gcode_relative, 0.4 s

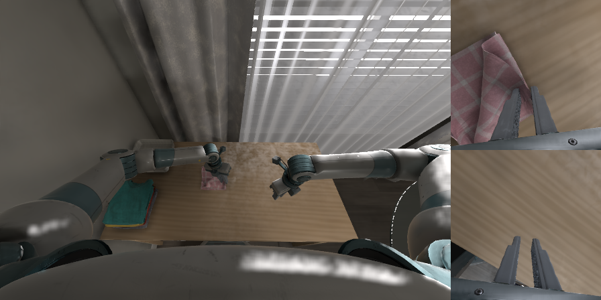R 355 -241 913, 0 0 -100, 42 -91 0, 20. L 485 5 780, -9 -23 -97, -34 -91 25, 19. Base. Head 0 54. Camera 128 -2 1592, 58 0 -82, 0 -100 0

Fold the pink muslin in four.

T2 G91 G1 X1.6 Y5.3 Z0.2 A-4.0 B1.7 C-0.1 S12.8
